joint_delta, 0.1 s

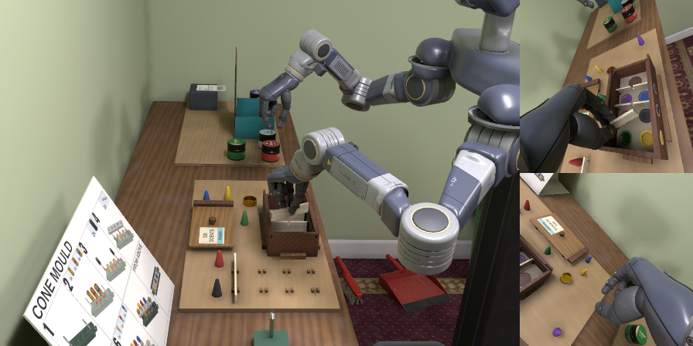R joints 61 72 -57 109 67 -92 20, 481 -249 218, 0 0 -100, 96 27 0, 6, tips 15 32 125, 16 61 125, 6 43 75, -10 40 66, -21 39 60. L joints 45 75 -84 105 79 -60 -4, 459 51 122, 2 -4 -100, -47 88 -4, 0, tips 16 -38 124, 24 -52 125, 6 -53 125, -10 -43 56, -22 -42 50. Torso joints 509. Base. Camera 602 1225 755, -5 -91 -42, -100 4 4

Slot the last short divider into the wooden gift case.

R500500500500500500500501t500500500i500500500m500500500r500500500l500500500 L475488498481529499431500t501490497i499505498m499505497r500500500l500500500 B500500500
